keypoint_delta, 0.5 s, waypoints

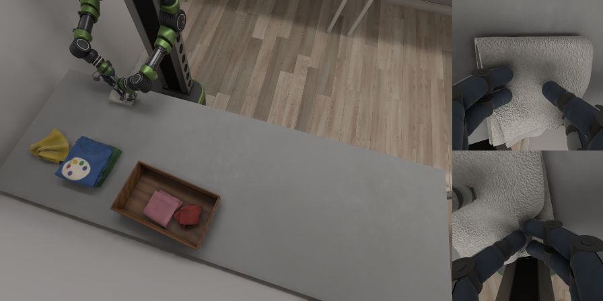R -621 1003 760, 1 100 -8, -95 3 31, 0, tips 0 -10 146, 12 5 147, -12 5 146. L -564 1016 695, -45 89 12, -86 -47 21, 27, tips 0 23 145, 12 -22 147, -12 -22 147. Base. Camera 1835, 1 94 34, 100 -1 0

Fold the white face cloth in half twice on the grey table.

R512481495478503509478499509t500512495i500491496m500491496 L500501500496498502504502500t500500500i500499501m500498500 B500500500
